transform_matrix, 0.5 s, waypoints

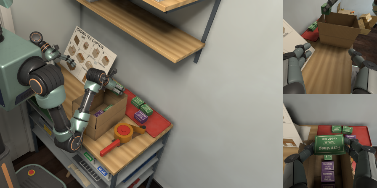R 497 -286 232, 69 -8 -71, -11 -99 0, 67, tips 0 -43 145, 12 41 146, -12 41 146. L 444 25 224, 8 -86 -50, -100 -9 0, 99, tips 0 59 146, 12 -58 147, -12 -58 147. Base. Camera -431 -835 1178, 69 29 -67, 51 -84 16
right matrix: 0.710 -0.113 0.695 0.497 -0.080 -0.994 -0.080 -0.286 0.699 0.001 -0.715 0.232; gripper: 0.067; thumb: 0.000 -0.043 0.145; index: 0.012 0.041 0.146; middle: -0.012 0.041 0.146
left matrix: 0.040 -0.996 0.079 0.444 -0.496 -0.088 -0.864 0.025 0.867 -0.005 -0.498 0.224; gripper: 0.099; thumb: 0.000 0.059 0.146; index: 0.012 -0.058 0.147; middle: -0.012 -0.058 0.147
base: 0.000 0.000 0.000

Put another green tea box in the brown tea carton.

right matrix: 0.712 -0.113 0.693 0.494 -0.081 -0.994 -0.080 -0.265 0.697 0.001 -0.717 0.140; gripper: 0.052; thumb: 0.000 -0.032 0.145; index: 0.012 0.031 0.145; middle: -0.012 0.031 0.146
left matrix: 0.040 -0.996 0.079 0.444 -0.494 -0.088 -0.865 0.026 0.868 -0.004 -0.496 0.224; gripper: 0.100; thumb: 0.000 0.060 0.145
